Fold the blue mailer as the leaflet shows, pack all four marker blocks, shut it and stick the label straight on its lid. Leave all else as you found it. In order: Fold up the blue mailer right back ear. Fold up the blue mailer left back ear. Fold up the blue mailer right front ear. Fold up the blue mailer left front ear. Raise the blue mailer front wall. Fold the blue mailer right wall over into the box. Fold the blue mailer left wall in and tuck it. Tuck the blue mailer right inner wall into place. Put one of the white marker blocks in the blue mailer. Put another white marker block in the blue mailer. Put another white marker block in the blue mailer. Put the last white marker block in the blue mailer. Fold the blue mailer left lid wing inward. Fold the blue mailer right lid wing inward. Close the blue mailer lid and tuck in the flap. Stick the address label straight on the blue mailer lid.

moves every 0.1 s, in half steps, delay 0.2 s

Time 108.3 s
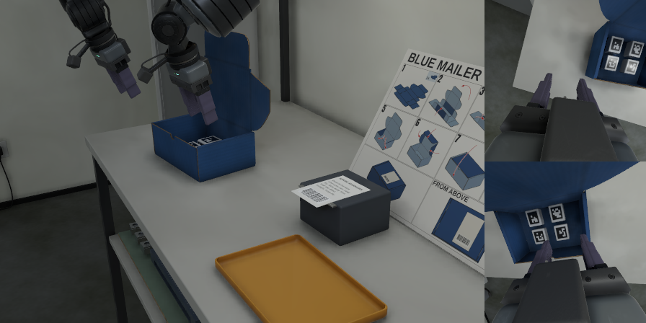C522 R481592546521595523557507418058e501516455 L430589593531593522558500419051e373489644

R554482392526502503500
R552482401525502501500
R534488438516500499500
R511496482
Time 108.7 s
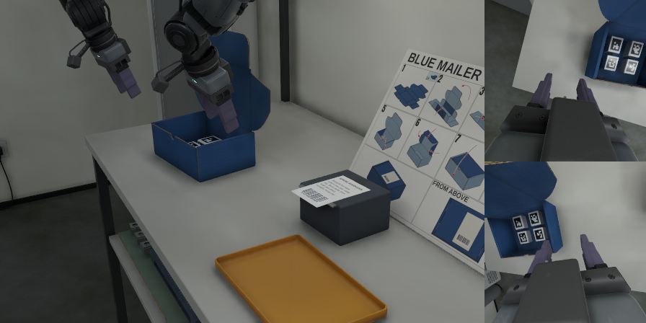C522 R493588521520590539555522420058e504497419 L431589592531593522558500419051e373489644

hold
R499500502
R501500498499498498484 L501500502499504498492
R512498497501484489500 L506496521502518491500
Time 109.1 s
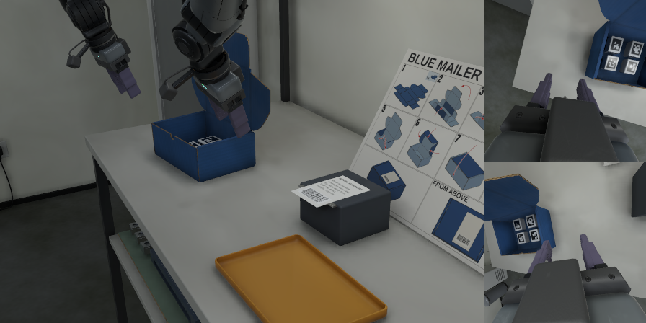C522 R496587517521588544556526421058e503495416 L430589593531593522558500419051e373489644

R522496498504468478500 L512490542506534484500
R529494498504458472500e504478484 L516486554508544477500
R532492497504452470500 L518486559509550474500
R532490503506448471500 L522482560509554474500
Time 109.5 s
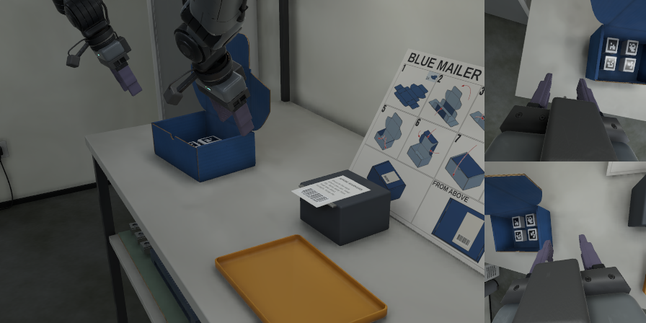C522 R499586516523584549571520432042e504492413 L432588598542589517542498409044e367482646

R529488508507446473500 L528480552507556475500
R529480521506444479500 L536478537504558478500
R527476536507444488500 L546472522500560485500
R527470548507442494500 L557466510497560490500
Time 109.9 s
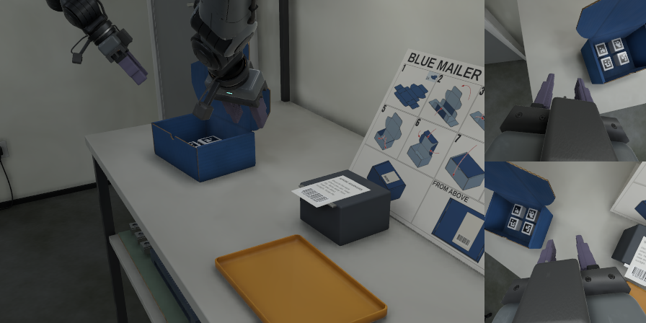C522 R505584517518578560594505466042e505487411 L438584610562579500502499400043e359472647

R520468554506440498500e541478546 L560466505498560494500
R521466556506440500500 L561466501496560495500
R521466556505440503500 L561466501496560495500
R520466554505440503500 L559466501497560497500
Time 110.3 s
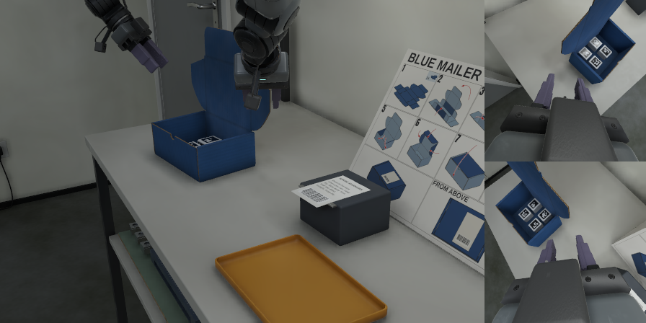C522 R511577528492574567599501511042e513483420 L450577613561574471457500410043e362468649

R520466554504440501500 L559466501497562497500
R516474541504454501500 L546474501497548497500
R508486521502478501500 L521488502499522498500
hold
